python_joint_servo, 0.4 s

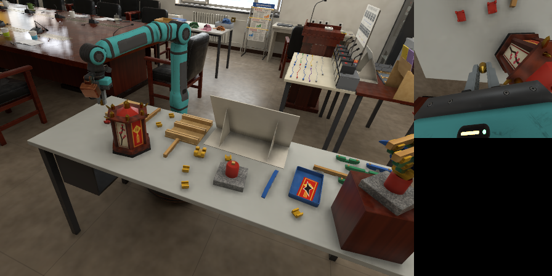R joints 34 -5 103 0 82 -34, 512 -302 980, 0 0 -100, 0 100 0, 17. Camera 1557 223 1518, -83 0 -56, -5 100 7
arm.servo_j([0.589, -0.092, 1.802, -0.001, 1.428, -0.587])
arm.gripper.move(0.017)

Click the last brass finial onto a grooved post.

arm.servo_j([0.419, -0.177, 1.819, 0.003, 1.499, -0.418])
arm.gripper.move(0.000)
